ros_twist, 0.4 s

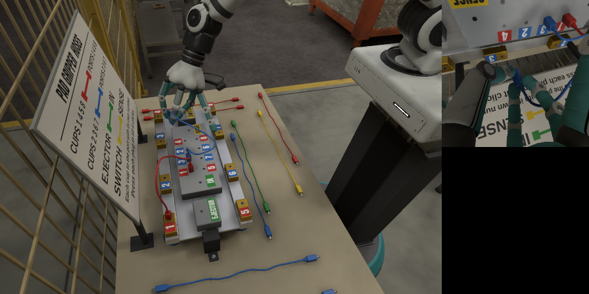R 689 -71 188, 42 29 -86, 71 49 51, 16, tips 0 -14 147, 113 -37 129, 11 12 148, -12 13 148, -113 -36 129. Base. Camera 698 517 668, -16 -67 -73, -97 23 1

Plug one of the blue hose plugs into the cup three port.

twist: {linear: {x: 0.088, y: -0.024, z: -0.098}, angular: {x: 0.11, y: -0.21, z: 0.02}}
gripper: {position: 0.016}
thumb: {thumb_x: 0.000, thumb_y: 0.000, thumb_z: 0.000}
index: {index_x: 0.000, index_y: 0.000, index_z: 0.000}
middle: {middle_x: -0.003, middle_y: 0.000, middle_z: -0.002}
ring: {ring_x: 0.005, ring_y: -0.003, ring_z: -0.005}
little: {little_x: 0.000, little_y: 0.000, little_z: 0.000}
cmd_vel: {linear: {x: 0.000, y: 0.000}, angular: {z: 0.000}}
